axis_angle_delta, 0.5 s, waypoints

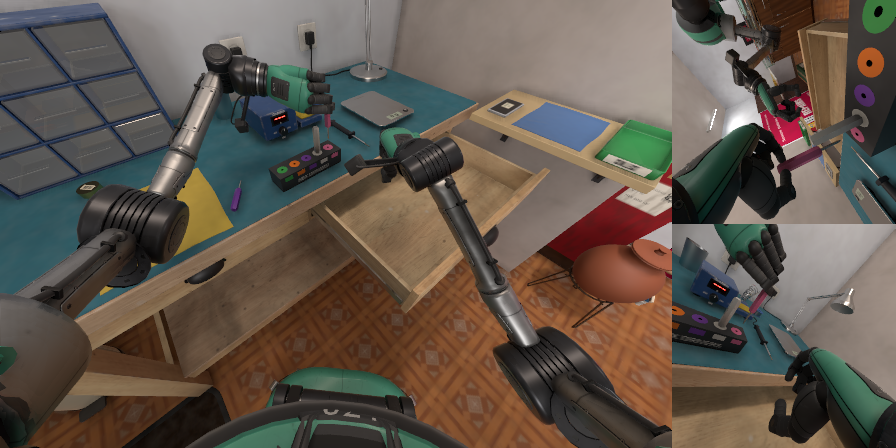R 579 -61 945, 42 5 -91, 90 12 42, 16, tips 18 25 107, 17 68 108, 6 43 74, -10 40 66, -21 39 59. L 674 71 1043, 66 -69 -30, 73 69 1, 3, tips 18 -33 107, 19 -58 108, 6 -44 68, -10 -41 61, -21 -40 55. Base. Head 5 44. Camera 141 7 1274, 61 6 -79, 9 -100 -1

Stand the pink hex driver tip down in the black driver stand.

right position: 0.0 0.0 0.0; rotation: -0.46 -0.43 0.77 0.1; gripper: 1.6; index: 0.0 0.0 0.0; middle: 0.0 0.0 0.0; ring: 0.0 0.0 0.0; little: 0.0 0.0 0.0
left position: 0.1 0.2 -2.6; rotation: 0.94 -0.33 0.00 1.0; gripper: 0.2; thumb: 0.0 -0.2 -0.1; index: 0.0 0.2 -0.1; middle: 0.0 0.0 0.0; ring: 0.0 0.0 0.0; little: 0.0 0.1 0.1
base: 0.0 0.0 -0.1
